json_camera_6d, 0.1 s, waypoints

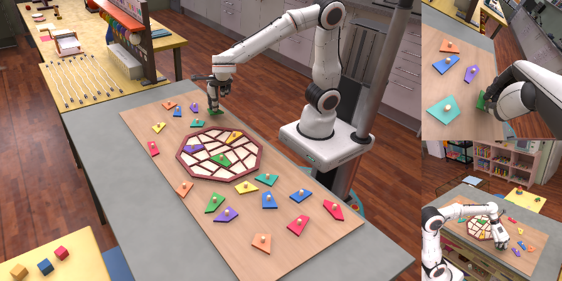R 16 -150 1422, 2 80 61, -12 -60 79, 3, tips 21 54 177, 34 77 179, 9 79 178, -14 58 87, -30 57 79. Base. Camera 797, -1 -80 -60
{"arm": {"position": [0.016, -0.150, 1.422], "rotation": [-0.992, 0.089, -0.085, -0.122, -0.599, 0.791], "gripper": 0.003, "thumb": [0.021, 0.054, 0.177], "index": [0.034, 0.077, 0.179], "middle": [0.009, 0.079, 0.178], "ring": [-0.014, 0.058, 0.087], "little": [-0.030, 0.057, 0.079]}, "base": [0.000, 0.000, 0.000]}

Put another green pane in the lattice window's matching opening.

{"arm": {"position": [0.015, -0.160, 1.399], "rotation": [-0.992, 0.090, -0.084, -0.121, -0.598, 0.792], "gripper": 0.000, "thumb": [0.022, 0.059, 0.175], "index": [0.034, 0.075, 0.178], "middle": [0.009, 0.078, 0.178], "ring": [-0.015, 0.058, 0.086], "little": [-0.030, 0.057, 0.078]}, "base": [0.000, 0.000, 0.000]}
